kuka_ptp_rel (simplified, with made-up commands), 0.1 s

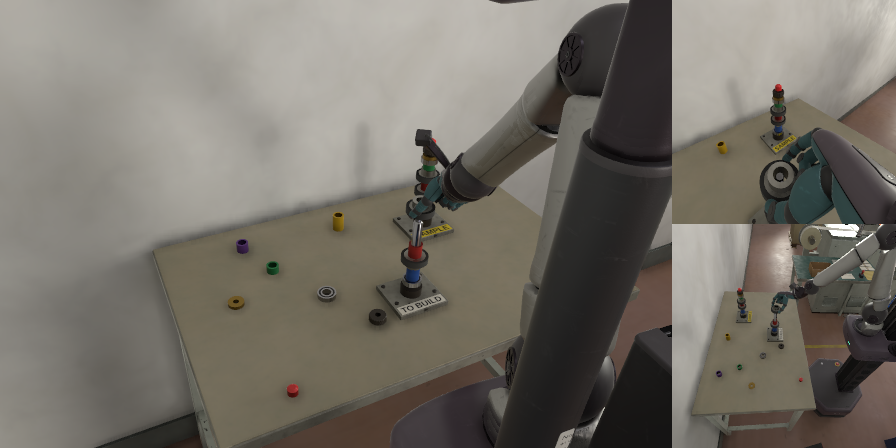R joints 27 19 15 120 37 -9 10, 562 -96 1001, 44 34 -83, 61 -80 0, 34, tips 15 14 124, 15 80 125, 6 45 63, -10 42 56, -22 41 51. Torso joints 680. Camera -259 401 1605, 77 -29 -57, -35 -94 1

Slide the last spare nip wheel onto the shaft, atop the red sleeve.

PTP_REL {A1 1.05, A2 2.88, A3 1.48, A4 0.34, A5 -2.16, A6 -3.08, A7 1.21}
GRIP(18.4)
